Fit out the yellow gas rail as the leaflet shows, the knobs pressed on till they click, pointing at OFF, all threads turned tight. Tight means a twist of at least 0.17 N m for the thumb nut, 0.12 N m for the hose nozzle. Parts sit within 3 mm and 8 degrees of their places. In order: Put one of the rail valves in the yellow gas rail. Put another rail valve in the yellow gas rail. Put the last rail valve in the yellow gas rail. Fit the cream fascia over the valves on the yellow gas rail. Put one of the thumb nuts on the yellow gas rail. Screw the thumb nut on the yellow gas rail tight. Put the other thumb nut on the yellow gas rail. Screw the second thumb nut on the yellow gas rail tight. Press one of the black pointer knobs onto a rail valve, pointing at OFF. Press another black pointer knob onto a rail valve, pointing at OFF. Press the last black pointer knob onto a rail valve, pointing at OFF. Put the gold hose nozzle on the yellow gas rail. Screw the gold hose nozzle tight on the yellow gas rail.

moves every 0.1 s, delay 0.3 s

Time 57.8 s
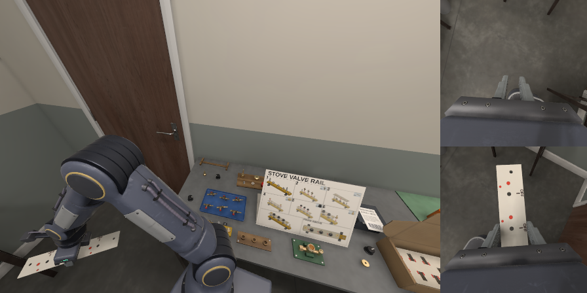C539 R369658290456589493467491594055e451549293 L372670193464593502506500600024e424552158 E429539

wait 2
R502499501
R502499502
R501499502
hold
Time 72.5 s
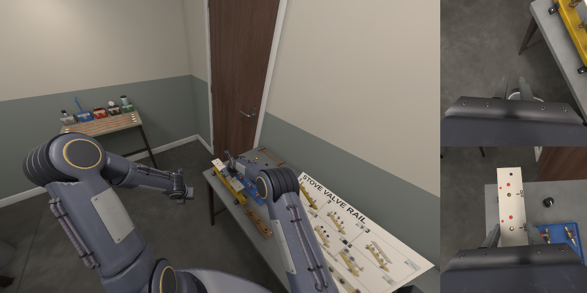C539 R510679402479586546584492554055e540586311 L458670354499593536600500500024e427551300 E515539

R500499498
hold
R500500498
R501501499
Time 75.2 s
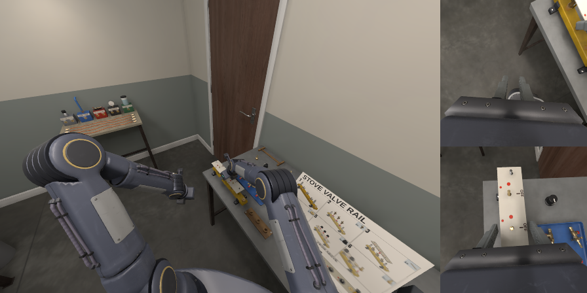C539 R510683402479586547584491554069e540588312 L458670354499593536600500500024e427551300 E515539

hold
hold
hold
hold
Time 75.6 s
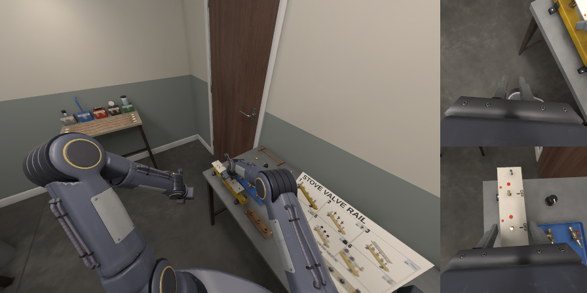C539 R510683402479586547584491554069e540588312 L458670354499593536600500500024e427551300 E515539

R500495499
R501491498
R503485497
R507480496499501500497
R516473492499502499500
R525468489499503499500
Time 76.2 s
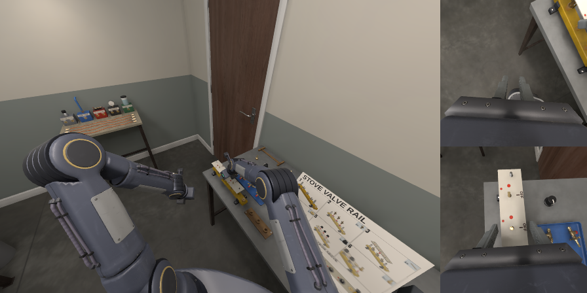C539 R510680402479586547584491554069e540585311 L458670354499593536600500500024e427551300 E515539

R535466486498505499497
R544466484497506499493
R549465482498507499500
R549466482498507499497
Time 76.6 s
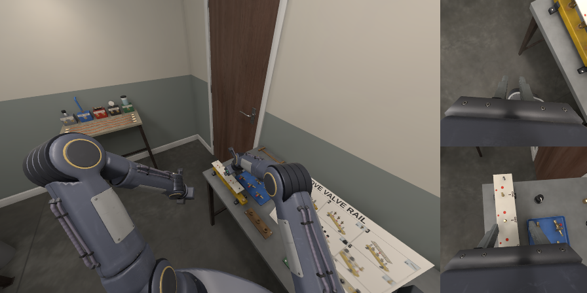C539 R520667398482587546586491550064e545574306 L458670354500593536600500500024e427551300 E515539

R551465481498507498500
R551466481498507498496
R552465481498507498500
R550466482498507498496e515482479
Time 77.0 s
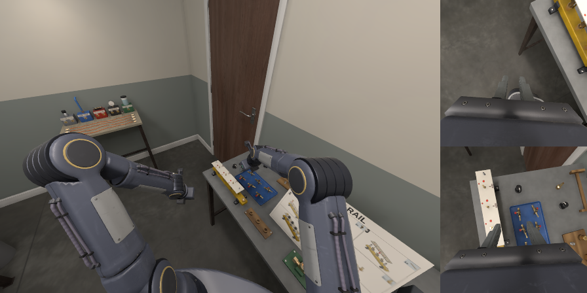C539 R544650390489589545591491540052e554561296 L457670354500593536600500500024e427551300 E515539

R550466482498507498500e513485480
R549466482498507499496e514487480
R551467481498507498500
R550470481499507498500
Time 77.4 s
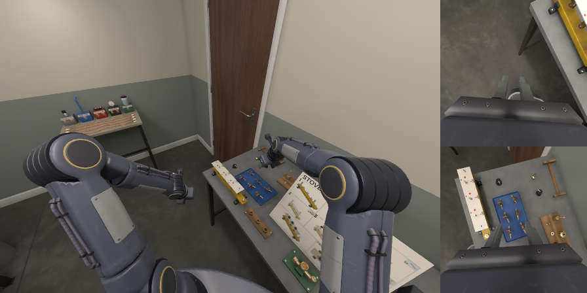C539 R563637383496590543594490532048e562552286 L457670354499593536600500500024e427552300 E515539

R552477481499507498500
R554484480498506498500
R554495479498506498500
R556503477499506498497
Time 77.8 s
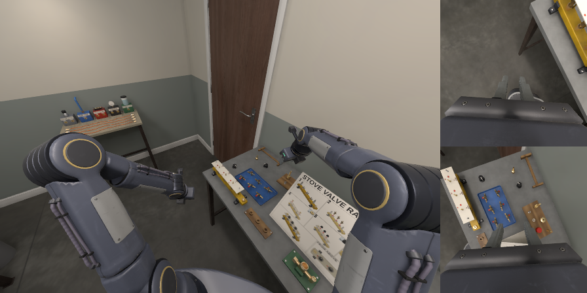C539 R589624374503591541597487520044e569547278 L457670355499593536600500500024e427551300 E515539

R556508476499506499500
R558511476499506498500
R559512477499506498500
R557513476499506498500
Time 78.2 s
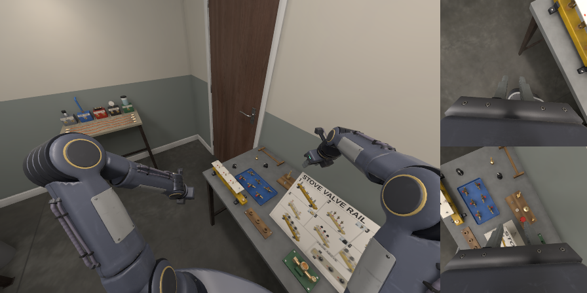C539 R610625366508592539598486513044e577547274 L457670355499593536600500500024e426551300 E515539

R556514475499506499500
R554516473499505499500e519510503
R551521471500505500500
R546525469500505500500
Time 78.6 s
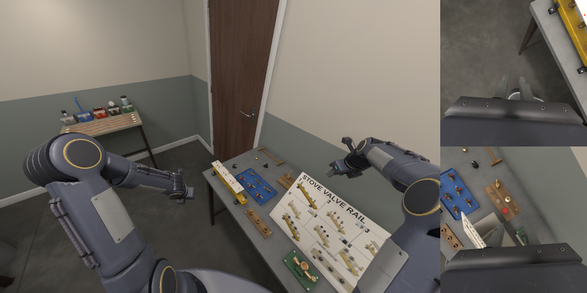C539 R635631356513592537599484505041e586550273 L457670355499593536600500500024e426551300 E515539

R541528467500504501500
R538531464500503503500
R536533463500503503500
R536534462500503503500
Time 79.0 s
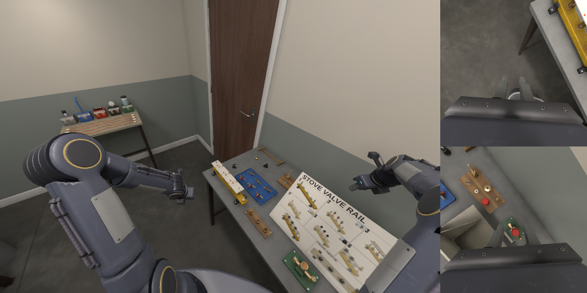C539 R655642343515592535599485498041e595555273 L457670355499593536600500500024e426551300 E515539

R536534463500503503500
R536535462500503503500
R535535462500503503500
R535533463501504503500
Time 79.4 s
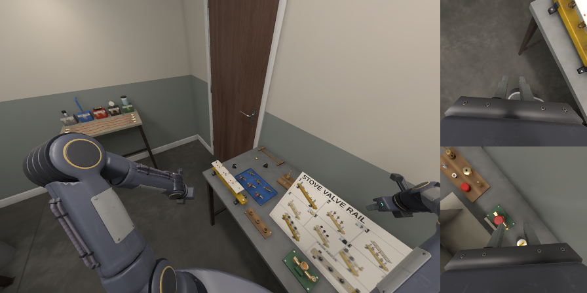C539 R671657328512593534599490494041e608563270 L457670355499593536600500500024e426551300 E515539

R535533464501504503500
R535535463500503503500
R533534466500503503500
R530531468500503502500
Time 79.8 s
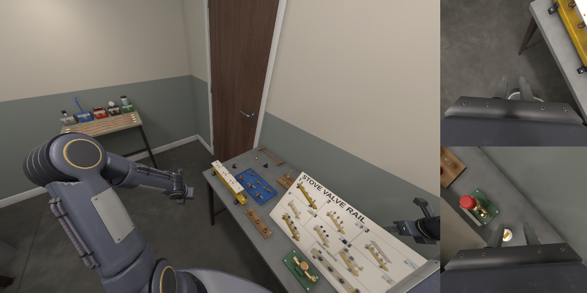C539 R689674310508594534599496488041e621576265 L457670355499593536600500500024e426552301 E515539

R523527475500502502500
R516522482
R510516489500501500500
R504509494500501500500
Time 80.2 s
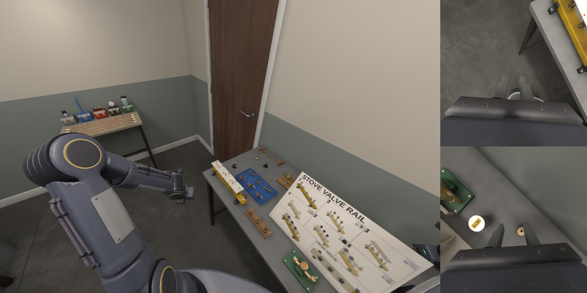C539 R700686299505594534599500485041e631592261 L457670355499593536600501500024e426552301 E515539

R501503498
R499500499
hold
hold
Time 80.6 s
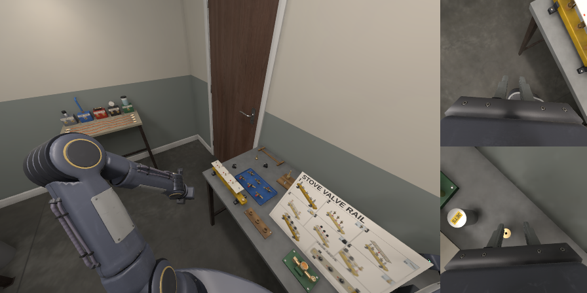C539 R703692296505594534599500484041e633599259 L457670355499593536600501500024e426552301 E515539

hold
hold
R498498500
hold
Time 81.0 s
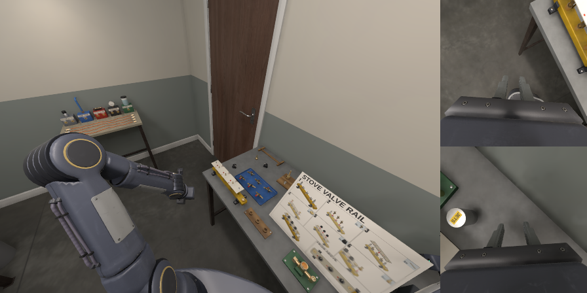C539 R703692296505594534599500484041e633599259 L457670355499593536600501500024e426552301 E515539

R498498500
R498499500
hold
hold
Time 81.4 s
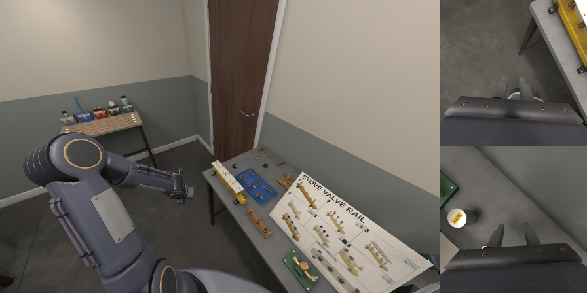C539 R703692296505594534599500484041e633598260 L457670355499593536600501500024e426552301 E515539

R497499498500501500500
R493499496e497493504
R487498493500503500500e494484503
R483498490499504500497e493479499
R478499488499505500500
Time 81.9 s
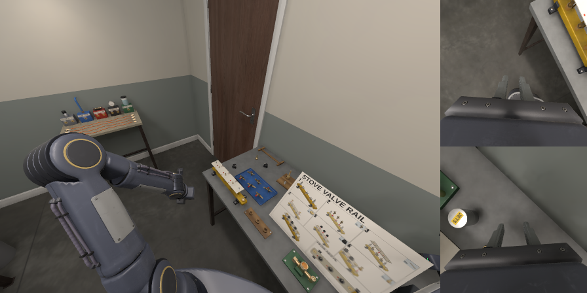C539 R701692295505594534599500483041e632597260 L457670355499593536600501500024e426552301 E515539

R475499487499505500500
R474499486499505500500
R474499487499506500497
R477499489499505501500
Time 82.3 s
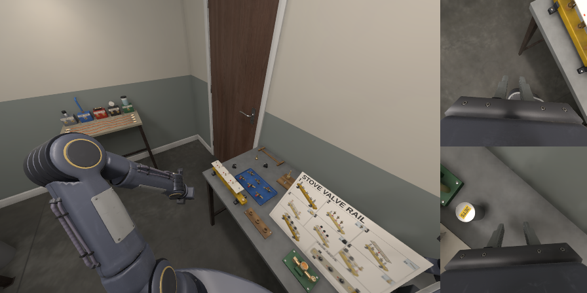C539 R693692291508594532597500476039e629586259 L457670355499593536600501500024e426552301 E515539

R480499490499504501500
R486500492499503500500
R492499495499502500500
R495499497
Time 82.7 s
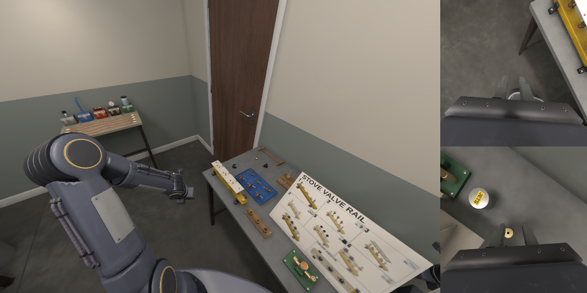C539 R683692286510595530595500469036e625578257 L457670355499593536600501500024e426552301 E515539

hold
hold
hold
hold
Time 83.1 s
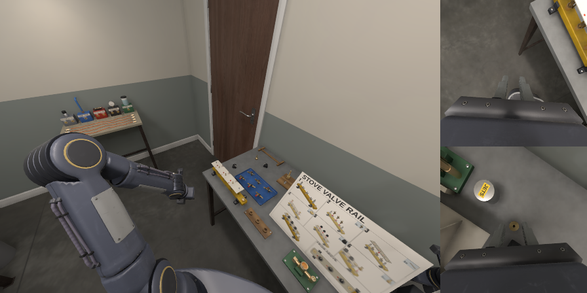C539 R681692285510595529594500467036e625577257 L457670355499593536600501500024e426552301 E515539

hold
R500500499
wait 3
R499501499
R499503499
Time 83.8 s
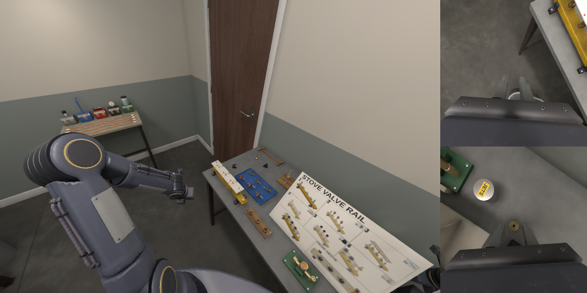C539 R681692284510595529594500467036e625577257 L457670355499593536600501500024e426552301 E515539

R499507499
R499510499
R499511500501500500500
R499510500
R499508499
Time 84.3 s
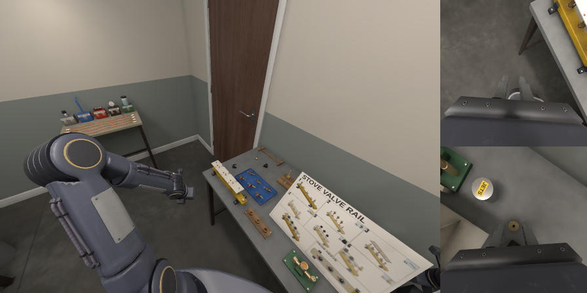C539 R681695284510595529594500467036e626579257 L457670355499593536600501500024e426552301 E515539

R499505499
hold
R500499500
R500499500500500500464
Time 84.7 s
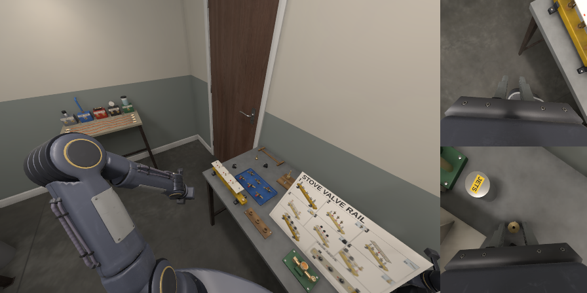C539 R681699284510595530594500467036e628582256 L457670355499593536600501500024e426552301 E515539

hold
hold
hold
hold
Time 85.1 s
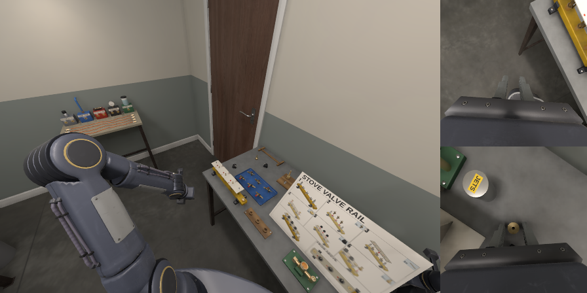C539 R681699284510595530594500467036e628582256 L457670355499593536600501500024e426552301 E515539

hold
hold
hold
R499495499
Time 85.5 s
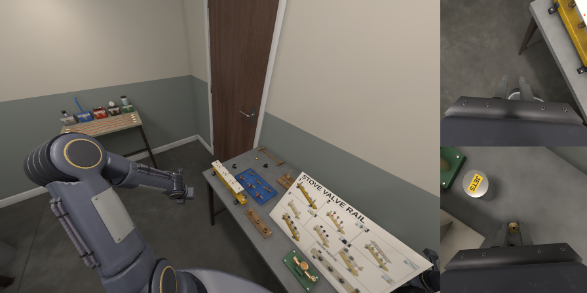C539 R681699284510595530594500467023e628582256 L457670355499593536600501500024e426552301 E515539

R499491499
R499485500
R499480500
R498473503
R498468507500499500500
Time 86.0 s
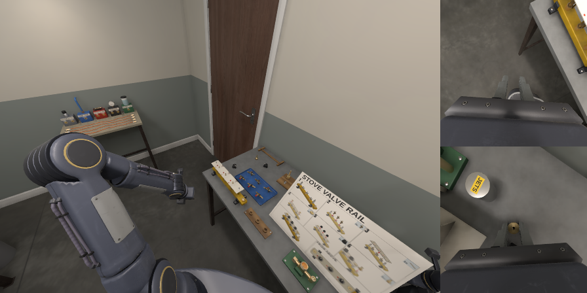C539 R681696284510595530594500467023e626580256 L457670355499593536600501500024e426552301 E515539

R497464515500498500500
R496463524500497500500
R494460534500496500500
R493460539500495500500e482486517
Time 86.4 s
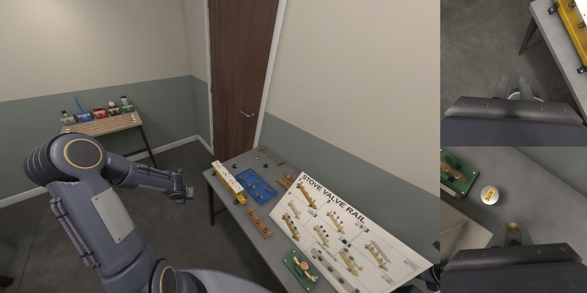C539 R680681289510595530595500469023e621572257 L457670355499593536600501500024e426552301 E515539

R493458543500495500500
R493458545500494500500
R493459544500494500500
R493458545501495500500
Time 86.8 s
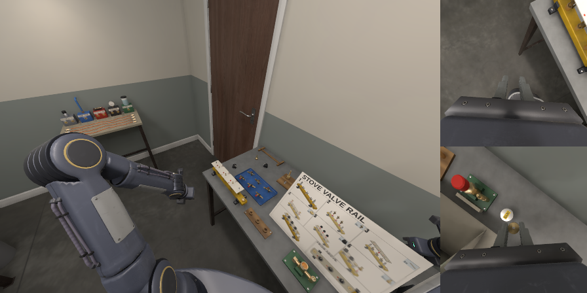C539 R678666305508595530597500475023e614565263 L457670355499593536600501500024e426552301 E515539

R493458545501495500500
R493459544500494500500
R490460544500494500500
R486463541500495500500
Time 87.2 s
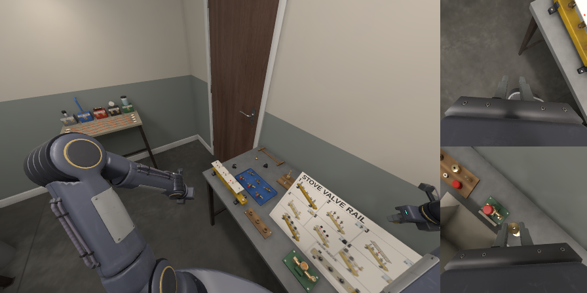C539 R675648324505595531599500483023e609564269 L457670355499593536600501500024e426552301 E515539

R478468536501496500500
R469475530501497500500
R458481524500498500500
R450488518500498500500
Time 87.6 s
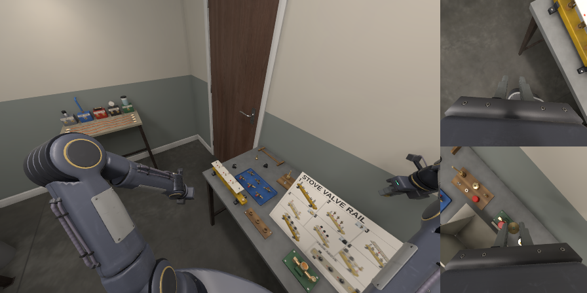C539 R667631344503595531600500491023e606566276 L457670355499593536600501500024e426552300 E515539

R443491516
R441493514500499500500e469478496
R440494513500499500500
R439494514500499500500
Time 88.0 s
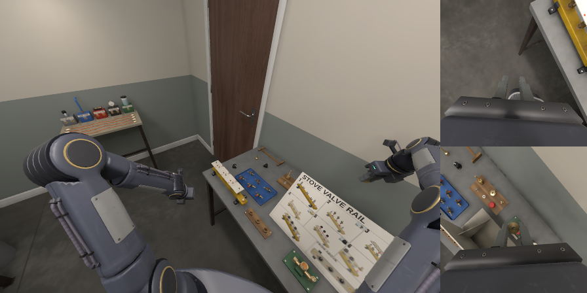C539 R646626352502595531600500494023e596557276 L457670355499593536600501500024e426552300 E515539

R440494513500498500500
R439493514
R441494514500499501500
R439494514
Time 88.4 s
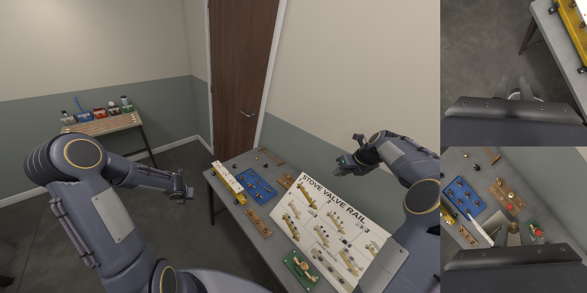C539 R620624359502595531600499496023e583549273 L457670355499593536600501500024e426552301 E515539

R440494514500499500500
R440494514500498500500
R441496513e474499508
R442499512500498501500
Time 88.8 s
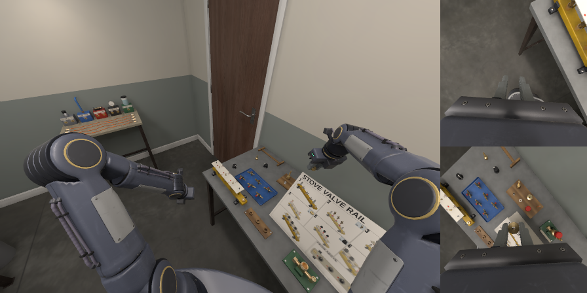C539 R594622365501595531600500497023e574546273 L457670355499593536600501500024e426552301 E515539

R446507511500497500500
R452517509500497500500
R454529508500495500500
R458536506501494500500
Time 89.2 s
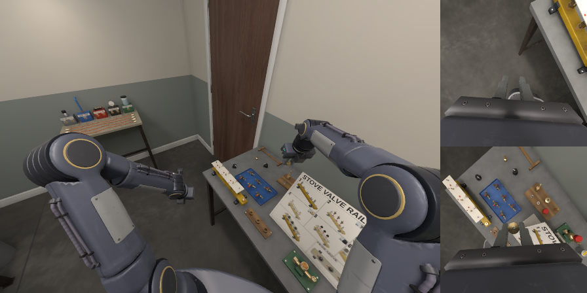C539 R569624371500595531600500500023e564546276 L457670355499593536600500500024e427551300 E515539

R460543505501494501500
R462546504500494501500
R463547504500493500500
R462546504501493500500
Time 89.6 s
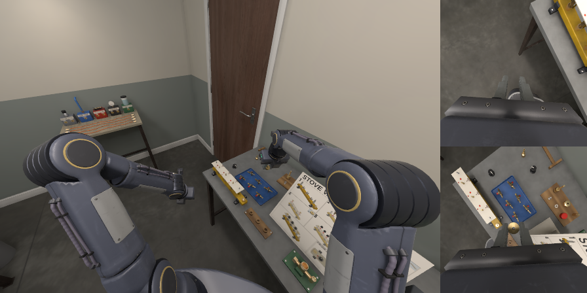C539 R551641374497595531600500509023e556550283 L458670355499593536600500500024e427551300 E515539

R465545503501494500500
R469542503500494500500
R475536503500495500500
R482529501500497501500
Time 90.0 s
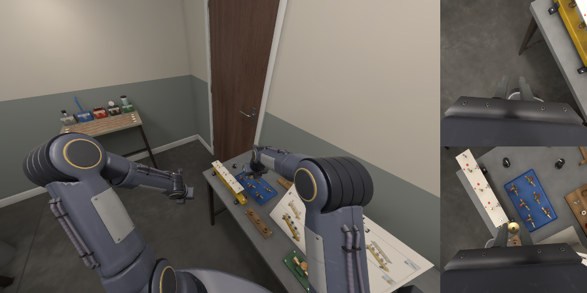C539 R535661376495595531598499518023e548558293 L458670354499593536600500500024e427551300 E515539

R490519500501498501500
R495511500
R499504499
hold
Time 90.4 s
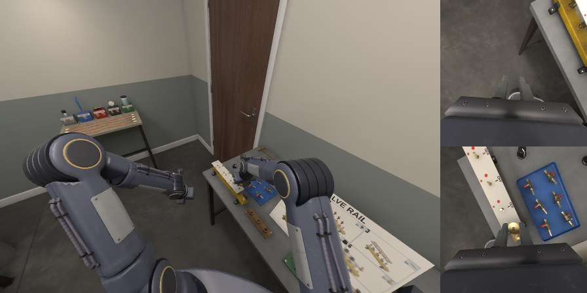C539 R528673377493595531597500523023e544566300 L458670354499593536600500500024e427551300 E515539

hold
R501499499
hold
R502499499
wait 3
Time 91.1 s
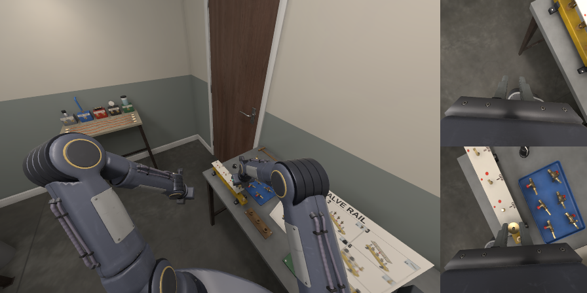C539 R528674377493595531597500523023e543566300 L458670354499593536600500500024e427551300 E515539

R501500498
R501502498
R501503498
R501503498499500499500
R501504498
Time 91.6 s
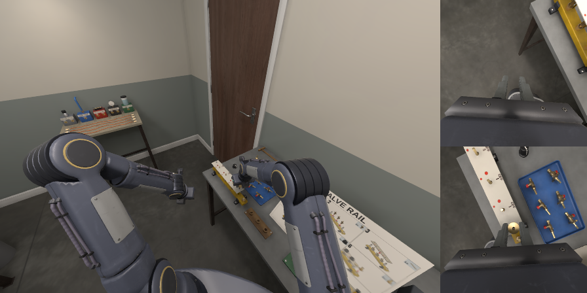C539 R528674377493595531597500523023e543566300 L458670354499593536600500500024e427551300 E515539

R500504498500500500500
R501504498
R501504499
R501504499
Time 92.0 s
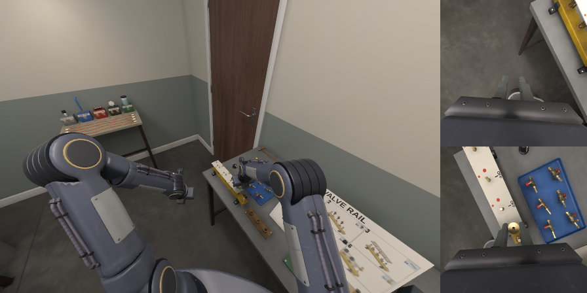C539 R528676376494595530597499523023e543568301 L458670354499593536600500500024e427551300 E515539

R501504499
R501502499
R501500499
hold
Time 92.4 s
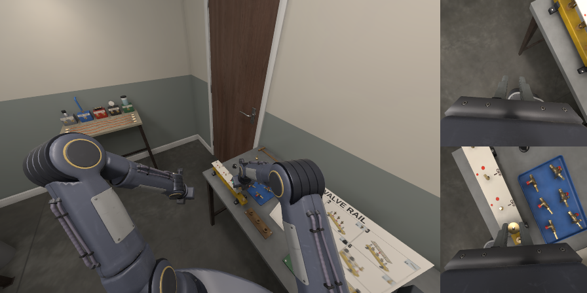C539 R528678376493595530597500523023e543569302 L458670354500593536600500500024e427551300 E515539

hold
R501500499500500500510
R501500499500500500508
hold
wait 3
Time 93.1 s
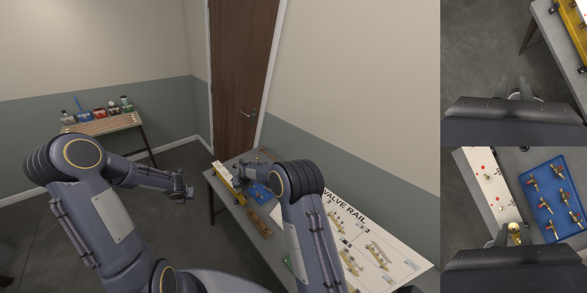C539 R528678376493595530597500523031e543569302 L458670354499593536600500500024e427551300 E515539

R500499499497493499500
R500499498492480497500e513509509
R501500498489469495500
R501500498488463493500
R501500498489461491500
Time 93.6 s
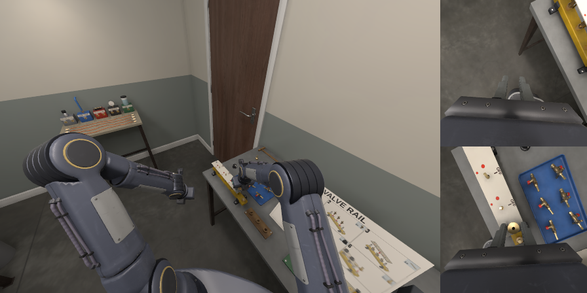C539 R528678376492597524593499536031e546570304 L458670355499593536600500500024e427551300 E515539

R500500497490458490500
R501500498493457491500
R501500499497456495500
R501499499500454499500
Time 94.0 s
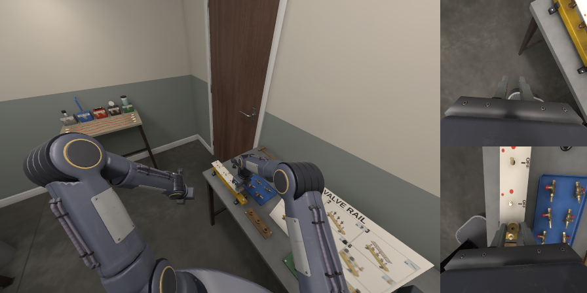C539 R528679376497600503558499582031e549579309 L457670354499593536600500500024e427551300 E515539

R501499498500453500500
R500499498500454500500
R500500499500453500500
R501500499500451501500
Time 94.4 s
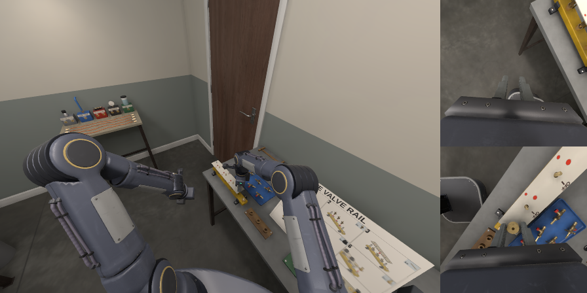C539 R528679376501600500493500600031e552582311 L457670354499593536600500500024e427551300 E515539

R501499499500451501500e510504502
R500499499501450500500
R500499499501450500500
R501499499500460500490
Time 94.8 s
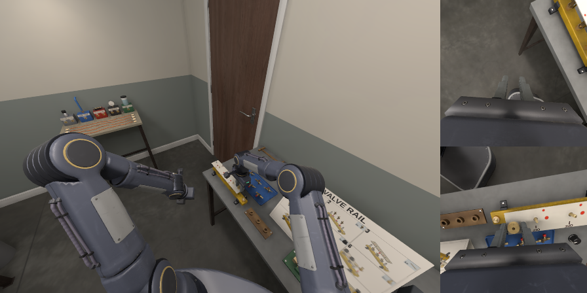C539 R528679376500600500429500570031e556583312 L457670354499593536600500500024e427551300 E515539

R501499499500481500500
hold
hold
hold
